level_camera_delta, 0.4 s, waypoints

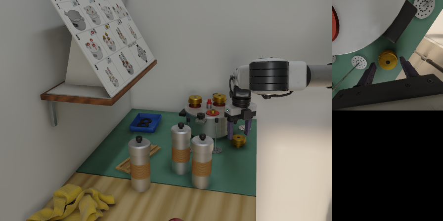R 271 582 1169, 0 100 1, 91 0 41, 66. Base. Camera 633, 0 38 92, 100 1 0

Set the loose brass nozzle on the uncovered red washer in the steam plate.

R501517501500500500500 B500500500
